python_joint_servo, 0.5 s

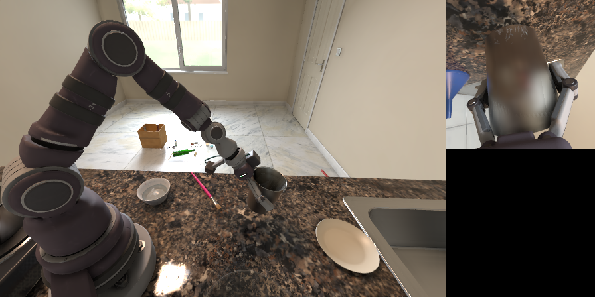R joints -4 36 -11 112 22 3 40, 324 -135 110, 41 -50 -76, 77 63 0, 69. Camera 60 -274 408, 57 62 -54, 74 -67 0
arm.servo_j([-0.076, 0.622, -0.200, 1.954, 0.386, 0.057, 0.703])
arm.gripper.move(0.069)

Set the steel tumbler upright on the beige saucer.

arm.servo_j([0.340, 1.044, -0.320, 1.341, -0.041, -0.069, 0.330])
arm.gripper.move(0.059)
